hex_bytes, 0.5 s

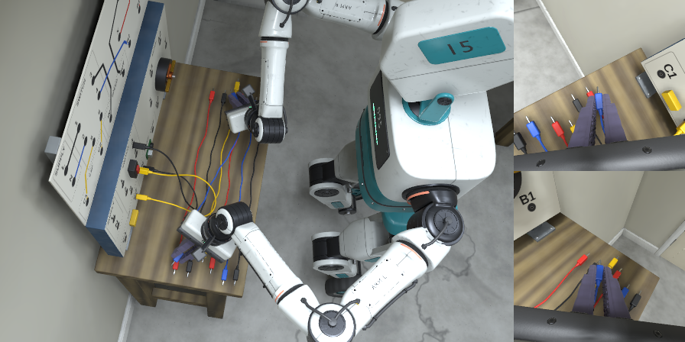R 46 1374 719, -28 69 67, 92 0 38, 12. L -83 1386 294, -47 87 -12, -79 -36 50, 12. Camera 1464, 7 93 35, 100 -7 0

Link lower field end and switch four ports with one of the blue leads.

7F48C1689B1E8094FBFFF6F165A4534505A8963FFF
